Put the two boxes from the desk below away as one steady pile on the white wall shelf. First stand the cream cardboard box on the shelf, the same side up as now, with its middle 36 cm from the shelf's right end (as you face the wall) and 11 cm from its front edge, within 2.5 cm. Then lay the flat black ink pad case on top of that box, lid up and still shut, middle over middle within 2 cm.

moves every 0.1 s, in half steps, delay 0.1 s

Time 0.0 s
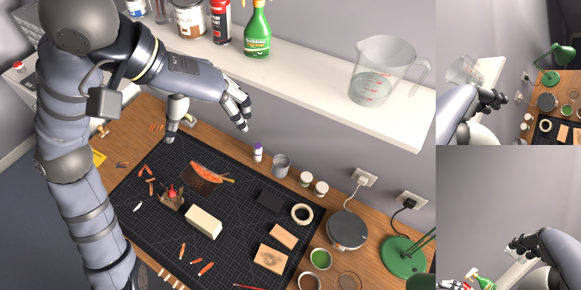C554 R526582218461496592591484538096t515488623i521606624m504606625r487607622l472604602e523662131 L491585320500600500401500484096t515512623i521394624m504394625r487393622l472396602e424603322

hold
L497516504497500499500
L497538511495498498500
L499564523489498497500
L509584532486502496500
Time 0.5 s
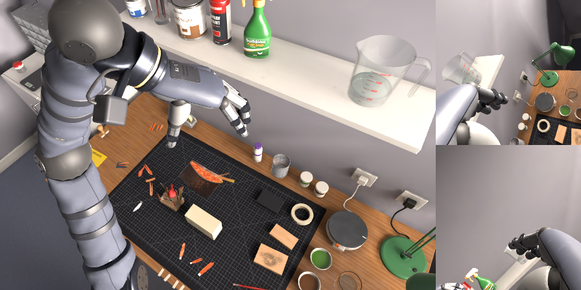C554 R527582217461495592591484538096t515488623i521606624m504606625r487607622l472604602e523662131 L491590320501600497401500483096t515512623i521394624m504394625r487393622l472396602e422605325

L518598536482506496500
L528600535480508497500
R502500499 L535598533478508498500
L535596531478510498500
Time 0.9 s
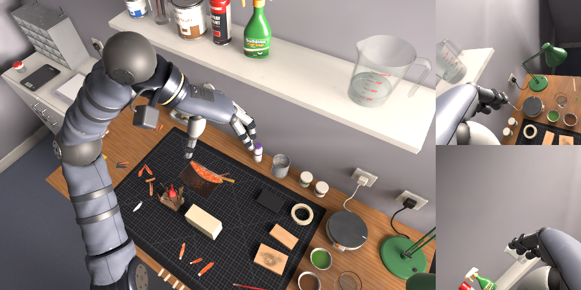C554 R526582218461496592591484538096t515488623i521606624m504606625r487607622l472604602e523662131 L496611327502599484401500487096t515512623i521394624m504394625r487393622l472396602e417620341

L534598532478508498500
L532598533479506496500
L530598534479504496500
L528600535482502496500
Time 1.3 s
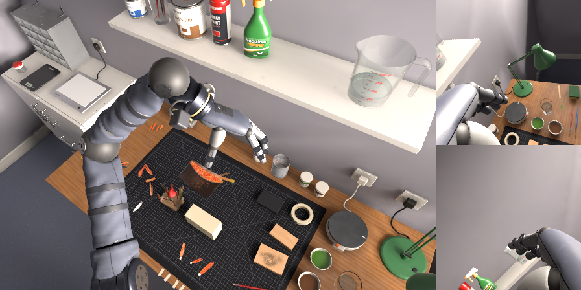C554 R527582218461496592591484538096t515488623i521606624m504606625r487607622l472604602e523662131 L503632333503595469400501493096t515512623i521394624m504394625r487393622l472396602e419638353

L525600532482500496500
L521602530482496496500
L517604527484494495500
L513604527486492496500
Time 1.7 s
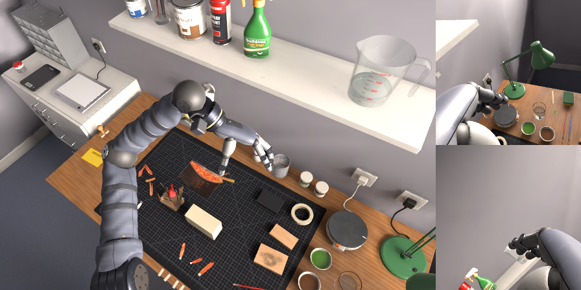C554 R527582218461496592591484538096t515488623i521606624m504606625r487607622l472604602e523662131 L508653340506590456400502491096t515512623i521394624m504394625r487393622l472396602e421661361

L506604527486490496500e536656494
L500606525486486496500
L495608524489484497500
L489606522489484497500
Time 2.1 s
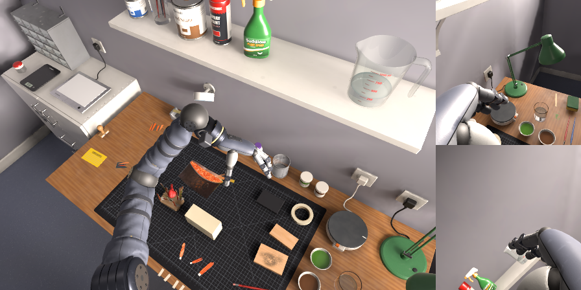C554 R527582218461496592591484538096t515488623i521606624m504606625r487607622l472604602e523662131 L510676345513584448402505482096t515512623i521394624m504394625r487393622l472396602e428694360

L481604520489482497500
L476604518492482498500
L470602519493482499500
L462600521493480499500
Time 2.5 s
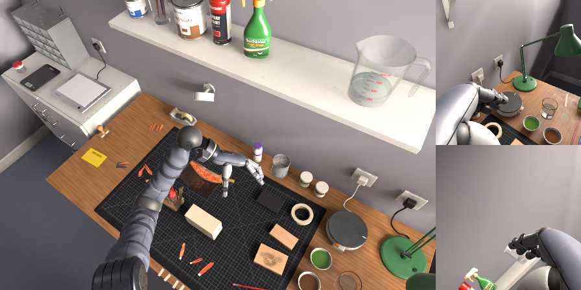C554 R527582218461496592591484538096t515488623i521606624m504606625r487607622l472604602e523662130 L506698349523580444405505469096t515512623i521394624m504394625r487393622l472396602e426720348

L454596521495480498500
L449592519495480498500
L442588519496480500500
L438586521496480500500
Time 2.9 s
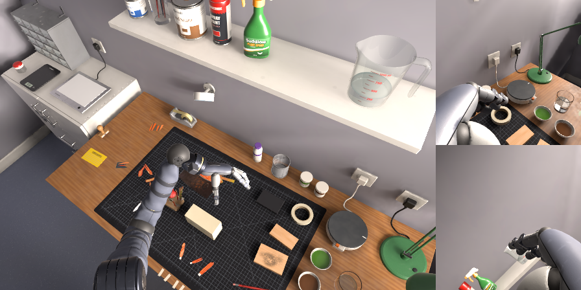C554 R527582218461496592591484538096t515488623i521606624m504606625r487607622l472604602e523662131 L496718354532577444411504454096t515512623i521394624m504394625r487393622l472396602e418736333

L435582523496480500500
L430580523496480500500
L429580524497480502500
L428578522498482501500
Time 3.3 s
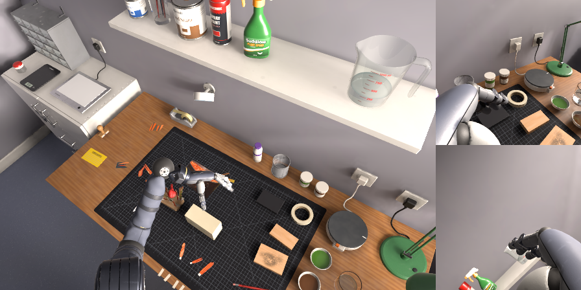C554 R527582218461496592591484538096t515488623i521606624m504606625r487607622l472604602e523662131 L482735359541575447419503441096t515512623i521394624m504394625r487393622l472396602e408744316

L428578519497480499500
L429580517497480499500
L433584515497480499500
L438586512497480499500
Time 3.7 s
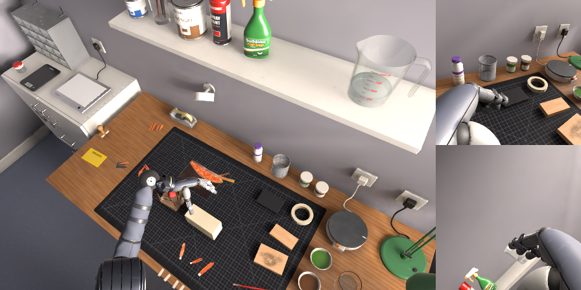C554 R526582218461496592591484538096t515488623i521606624m504606625r487607622l472604602e523662130 L467752363548573452428502430096t515512623i521394624m504394625r487393622l472396602e402747302

L449584508496480497500
L463580503496484497500
L477570499496488497500
L491558496495490498500
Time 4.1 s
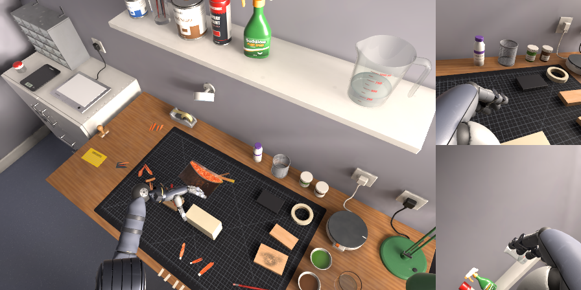C554 R526582218461496592591484538096t515488623i521606624m504606625r487607622l472604602e523662130 L457770365556571457438501421096t515512623i521394624m504394625r487393622l472396602e401749291

L500540496496494497500
hold
hold
hold
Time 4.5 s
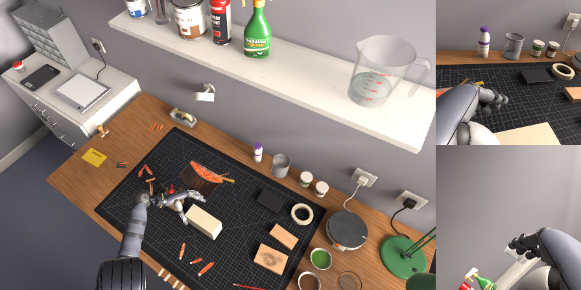C554 R527582218461496592591484538096t515488623i521606624m504606625r487607622l472604602e523662130 L457777364558569458441500419096t515512623i521394624m504394625r487393622l472396602e403750288

hold
L499520503t500496501i500504501m500505500r500505500l500503502
L501542506
L503554505t500496501i500505501m500505500r500505500l500503502
L505556504t500494501i500503501m500500501l500502501e520508503
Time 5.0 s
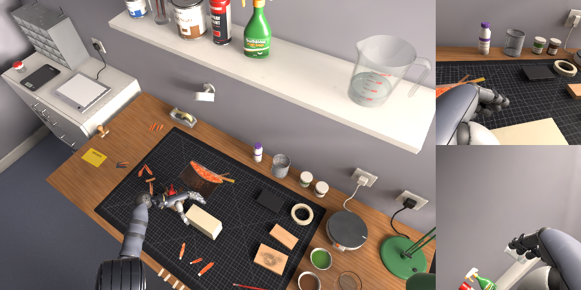C554 R526582218461496592591484538096t515488623i521606624m504606625r487607622l472604602e523662130 L457782365558569457441500419095t515508624i521398625m504398625r488398622l472398604e403750289

L506552499t500488502i500506501m500501500e521508500
L509546495t500497501i500501500m500501500
L510536494t500495501i500503500m500503500
L509524495t500506499i500497499m500501500
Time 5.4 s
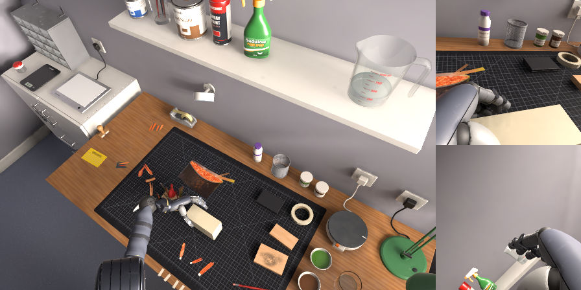C554 R527582218461496592591484538096t515488623i521606624m504606625r487607622l472604602e523662131 L459793365558569457441500419085t515501626i521403626m504400626r488399622l472400605e407752289

L503512496
hold
L500500500
hold
Lt500498500i500504500m500504500r500504500
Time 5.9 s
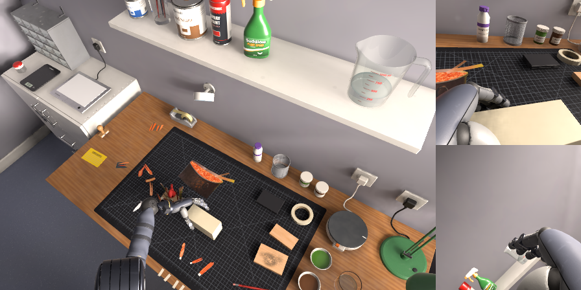C554 R526582218461496592591484538096t515488623i521606624m504606625r487607622l472604602e523662131 L460795364558569458441500419090t515506625i521401625m504401626r488399622l472400605e408752289

Lt500497500i500505500r500505500l500501501
Li500505500m500504500r500505500
Lt500497500i500505500m500504500r500505500l500502501
Lt500497500i500505500m500505500r500505500l500504502
Li500505500m500505500r500505500l500505502
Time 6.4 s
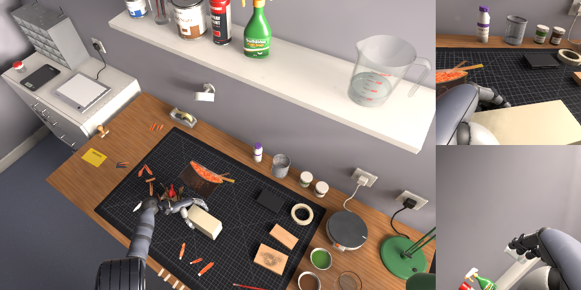C554 R527582218461496592591484538096t515488623i521606624m504606625r487607622l472604602e523662131 L460795364558569458441500419080t515502625i521408625m504406626r488406622l472403606e408752289

Lt500498500i500505500m500505500r500505500l500505502
Lt500498500i500505500m500505500r500505500
Lt500498500i500505500m500505500r500505500l500507501
Lt500498500i500505500m500505500r500505500l500508501
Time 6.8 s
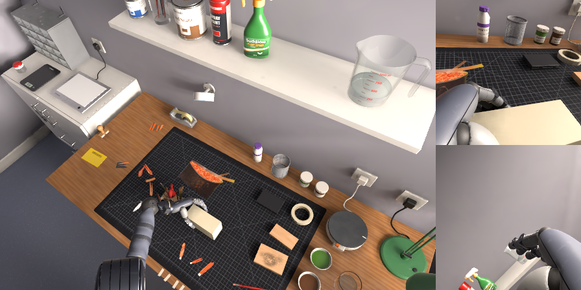C554 R527582218461496592591484538096t515488623i521606624m504606625r487607622l472604602e523662131 L460795364558569458441500419071t515499625i521414625m504412626r488412621l472408608e408752289

Lt500498499i501500500m500505500r500505500l500507501
Li500499500m500505500r500505500l500506500
Lt500497500i500499500m500501500r500505500l500505500
Lt500494500m500499500r499500500l500504500
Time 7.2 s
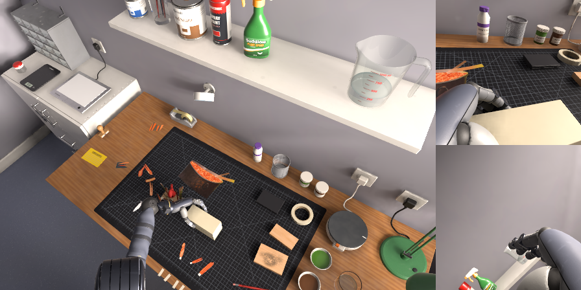C554 R527582218461496592591484538096t515488623i521606624m504606625r487607622l472604602e523662131 L460795364558569458441500419065t515496624i521415625m504417626r488418622l472417609e408752289

Lt500498500m500501499r499500500l500501500
Lt500486500i500507500m500505499r500502500
Lt501472497i500514499m500509498r501503500l500501500
Lt502462494i499518498m500511498r501505499
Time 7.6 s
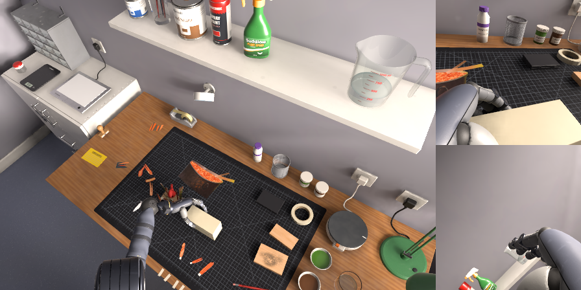C554 R526582218461496592591484538096t515488623i521606624m504606625r487607622l472604602e523662131 L460795364558569458441500419063t515495624i521416625m504418625r487419622l472420609e408752288

Ll500502500
Lt502462492i499519497m500513498r500505499l501503500
Li500519497l501503500
Lr500505500l501503500
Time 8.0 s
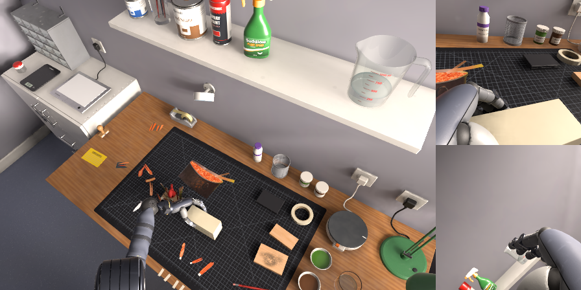C554 R526582218461496592591484538096t515488623i521606624m504606625r487607622l472604602e523662131 L460795364558569458441500419058t516492625i520418625m504419625r487420621l472421609e408752288

hold
L500496500
L501474502
L501446502500502500500
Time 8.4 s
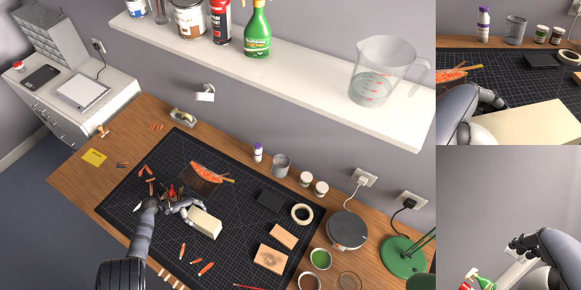C554 R527582218461496592591484538096t515488623i521606624m504606625r487607622l472604602e523662131 L460795364558569458441500419058t517492624i521418625m504419625r487420622l472422609e408752288

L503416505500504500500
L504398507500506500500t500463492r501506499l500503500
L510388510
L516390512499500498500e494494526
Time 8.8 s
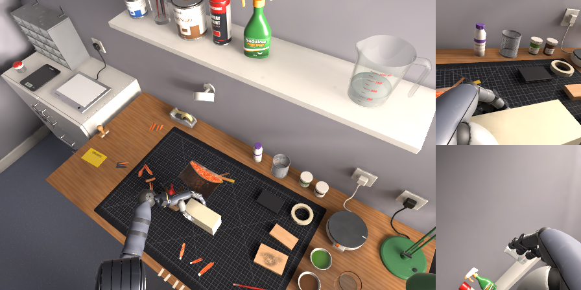C554 R527582218461496592591484538096t515488623i521606624m504606625r487607622l472604602e523662131 L460777365556570456439500421058t517492624i521418625m503419625r487420622l472422609e404751290

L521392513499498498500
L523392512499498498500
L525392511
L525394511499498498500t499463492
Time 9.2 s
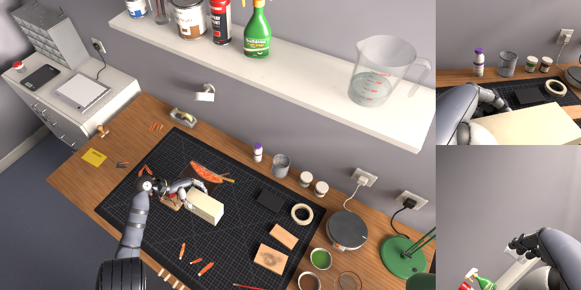C554 R527582218461496592591484538096t515488623i521606624m504606625r487607622l472604602e523662131 L465754368557570457440500420049t516486624i521425625m503420625r487421621l472423609e403749297

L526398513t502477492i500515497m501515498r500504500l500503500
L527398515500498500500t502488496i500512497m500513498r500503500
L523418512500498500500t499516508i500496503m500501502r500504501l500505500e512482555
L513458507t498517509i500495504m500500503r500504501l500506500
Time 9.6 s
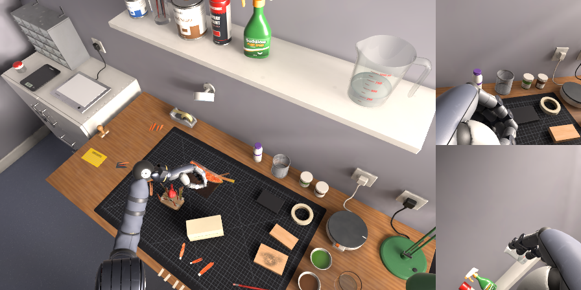C554 R526582218461496592591484538096t515488623i521606624m504606625r487607622l472604602e523662131 L471732371558570458441500419000t517451616i521442622m504441622r488428621l472426609e403745309

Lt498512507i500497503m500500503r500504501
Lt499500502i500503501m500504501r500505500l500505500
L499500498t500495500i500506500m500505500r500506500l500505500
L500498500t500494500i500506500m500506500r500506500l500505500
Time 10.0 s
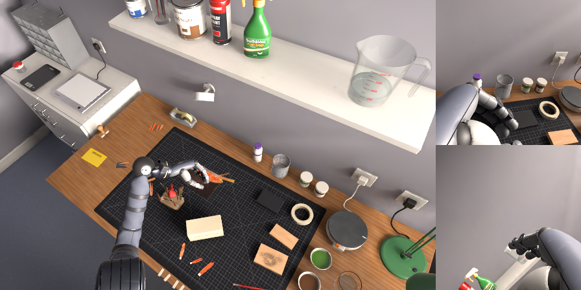C554 R526582218461496592591484538096t515488623i521606624m504606625r487607622l472604602e523662130 L471729371558569458441500419010t515465625i521439626m504441626r488433622l472433609e404744313

Lt500495500i500507500m500506500r500505500l500505500
L500500500t500501500i500501500m500498500r500504500l500502500
L501508497498490508500t500513500i500488500m500487500r500494500l500493500
L502514495495478516500t500522500i500479500m500481500r500490500l500485500
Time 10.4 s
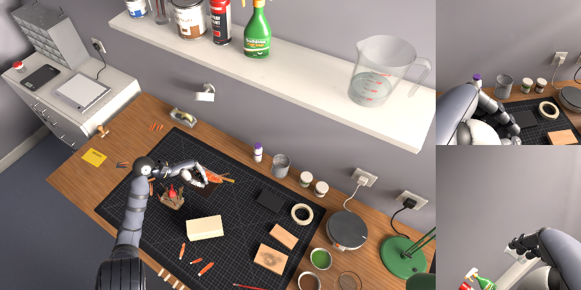C554 R527582218461496592591484538096t515488623i521606624m504606625r487607622l472604602e523662130 L472729371558570458442500419003t515462625i521445626m504444626r488439622l473438609e404744313

L502514495489476522500t500527500i500474500m500480500r500477500l498479501
L502510499484478525500t500527499i500474499m500479500r500480501l499479500
L504510503485478527500t500527499i500474499m500476500r500474500l500480496
L504516503488478527500t500523498i500480499m500474500r500479499l502484494
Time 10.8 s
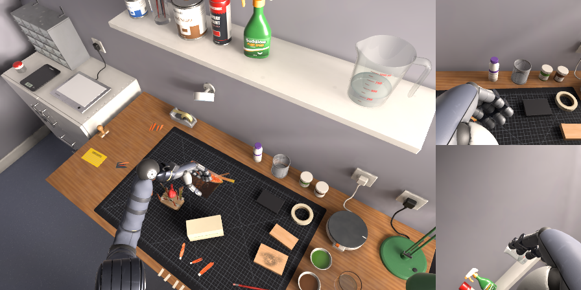C554 R526582217461495592591484538096t515488623i521606624m504606625r487607622l472604602e523662130 L472732371553575461458484411064t515493625i521412626m504417626r488415623l471412609e402743314

L505520502493476529500m500481499r500485499l501487494
L506522499498474529500i500494499r500490499l500492496
L506530499501474522500
L506538499504476516500
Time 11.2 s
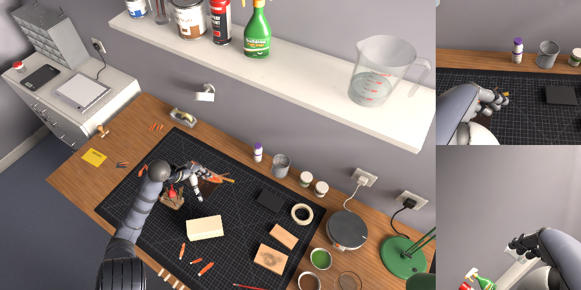C554 R526582218461496592591484538096t515488623i521606624m504606625r487607622l472604602e523662130 L473737371543584467479474406096t515512623i521395625m504394625r488395622l472397603e401740318

L506544499506478515500
L506546499508476514500
L503546496513476511500
L498546492517478509500
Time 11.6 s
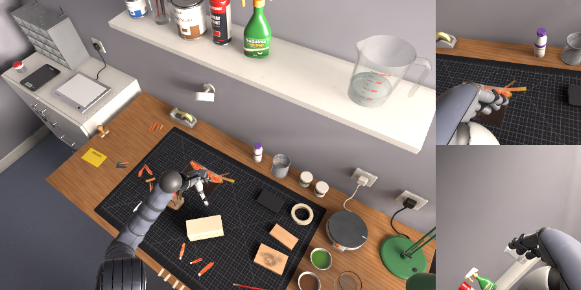C554 R527582218461496592591484538096t515488623i521606624m504606625r487607622l472604602e523662130 L474747371539589479499477403096t515512623i521396625m504394625r488393622l472396602e401741316

L495544487517480506500
L494542485516482505500
L488542482516486500500
L484542479515488494500
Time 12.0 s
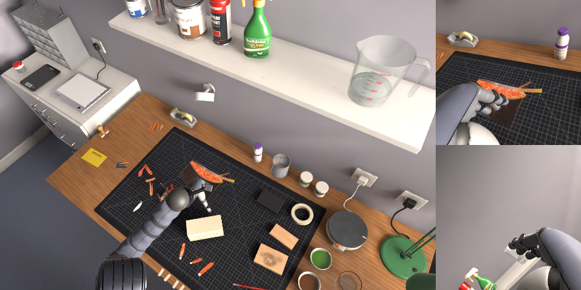C554 R527582218461496592591484538096t515488623i521606624m504606625r487607622l472604602e523662130 L473756369537593495513490401096t515512623i521396625m504394625r488393622l472396602e399745306

L480538477515492490500e460498424
L478534473513496486500e442480434
L476534472511498483500e434468438
L473532472509500479500e436464439
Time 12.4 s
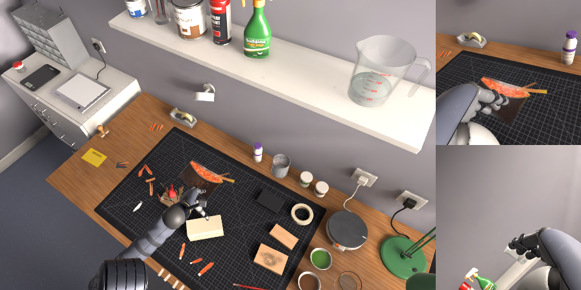C554 R527582218461496592591484538096t515488623i521606624m504606625r487607622l472604602e523662130 L469764365545589507518498402096t515512623i521396625m504394625r488393622l472396602e391744291

L473530472508502477500e438458443
L473530472506504478500e443454447
L473530472505504476500e455456447
L473530472503504476500e460458453
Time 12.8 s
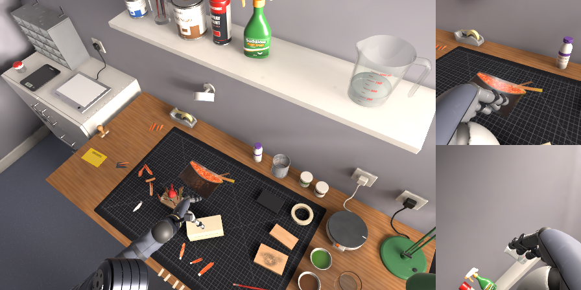C554 R526582218461496592591484538096t515488623i521606624m504606625r487607622l472604602e523662130 L463770359558581510516501401096t515512623i521396625m504394625r488393622l472396602e378736279

L473530472503504476500e464460465
L475530475503502480500e471466473
L482520485502502487500
L494508494
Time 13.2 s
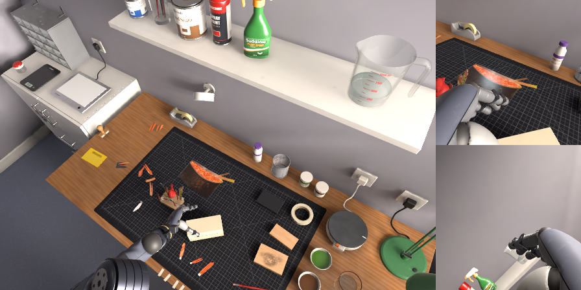C554 R526582218461496592591484538096t515488623i521606624m504606625r487607622l472604602e523662130 L458776353570570510514500401096t515512623i521396625m504394625r488393622l472396602e371727270

L500502500499500498500
hold
hold
hold
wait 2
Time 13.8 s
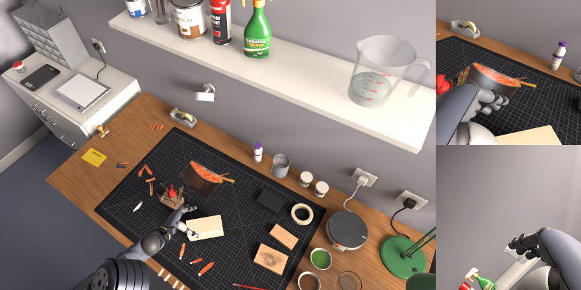C554 R527582218461496592591484538096t515488623i521606624m504606625r487607622l472604602e523662131 L458776353571569510514500401096t515512623i521396625m504394625r488393622l472396602e370726270

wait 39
L499520498t500494501i500505500m500506500r500505500l500503502e502502503
L499542498e504506507
L500554500t500496501i500502500m500501500r500505500l500504502e509512511
L504556503t500491502i500499500m500501501l500502501e516518507
